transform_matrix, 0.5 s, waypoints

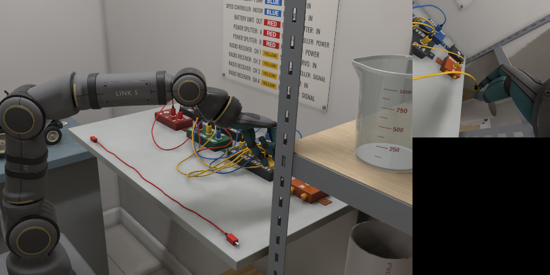R 454 -297 124, 14 -34 -93, 87 -40 27, 0, tips 12 31 105, 13 50 106, 6 37 55. Base. Camera -134 -864 511, 56 73 -39, 80 -61 0
matrix: 0.465 0.875 0.136 0.454 0.852 -0.401 -0.337 -0.297 -0.240 0.273 -0.932 0.124; gripper: 0.000; thumb: 0.012 0.031 0.105; index: 0.013 0.050 0.106; middle: 0.006 0.037 0.055
base: 0.000 0.000 0.000

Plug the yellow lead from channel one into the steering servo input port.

matrix: 0.722 0.578 0.380 0.574 0.640 -0.766 -0.052 -0.308 0.261 0.281 -0.924 0.132; thumb: 0.015 0.049 0.099; index: 0.016 0.033 0.099; middle: 0.006 0.038 0.053
